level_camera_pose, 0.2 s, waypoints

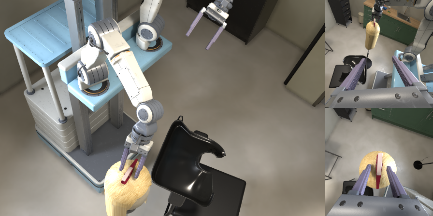R 10 1053 435, -21 88 -44, -91 0 42, 46. L 240 875 901, -49 62 -61, -87 -34 35, 80. Camera 2377, 10 83 55, 99 -12 0
R502763359479588456409500542046 L560719475451562439413466535080

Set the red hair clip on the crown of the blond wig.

R504755362479587456409500542046
